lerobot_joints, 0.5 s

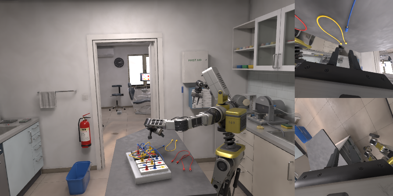R joints 120 52 -86 108 -76 102 -58, 419 -221 289, 24 0 -97, -88 -42 -22, 32. L joints 100 84 -106 88 140 -79 80, 401 359 119, 6 -75 -66, 99 -5 14, 30. Torso joints 473. Base. Camera -643 1641 679, 67 -73 -15, -74 -67 -4
{"right_j1.pos": 119.6, "right_j2.pos": 52.5, "right_j3.pos": -86.1, "right_j4.pos": 107.7, "right_j5.pos": -75.8, "right_j6.pos": 102.4, "right_j7.pos": -57.9, "right_grip.pos": 29, "left_j1.pos": 99.6, "left_j2.pos": 83.6, "left_j3.pos": -106.4, "left_j4.pos": 88.0, "left_j5.pos": 140.4, "left_j6.pos": -79.1, "left_j7.pos": 79.5, "left_grip.pos": 27, "t1.pos": 473.4, "forward.pos": 0.0, "left.pos": 0.0, "turn_left.pos": 0.0}

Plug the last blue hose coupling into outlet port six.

{"right_j1.pos": 119.6, "right_j2.pos": 52.5, "right_j3.pos": -86.1, "right_j4.pos": 107.8, "right_j5.pos": -75.8, "right_j6.pos": 102.3, "right_j7.pos": -57.9, "right_grip.pos": 29, "left_j1.pos": 94.0, "left_j2.pos": 75.2, "left_j3.pos": -116.2, "left_j4.pos": 83.7, "left_j5.pos": 147.3, "left_j6.pos": -69.9, "left_j7.pos": 77.5, "left_grip.pos": 27, "t1.pos": 473.5, "forward.pos": -0.1, "left.pos": 0.0, "turn_left.pos": 0.0}
